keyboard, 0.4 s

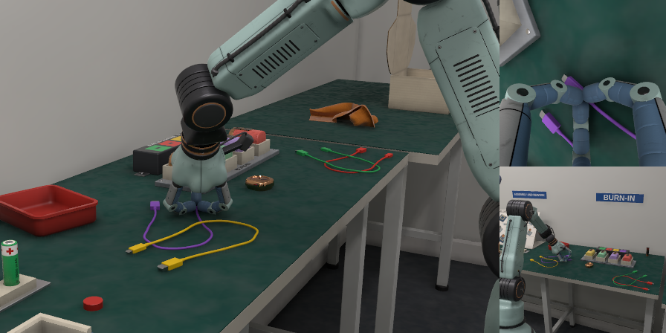R -79 376 1134, -7 84 54, 12 55 -83, 2, tips 0 -8 132, 9 3 133, -9 3 132. Base. Camera 381, 1 26 97, 100 -3 0

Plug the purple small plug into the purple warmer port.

> r3 s1 x2 thumb 0 3 -2 index -4 -2 -3 middle 3 -2 -2
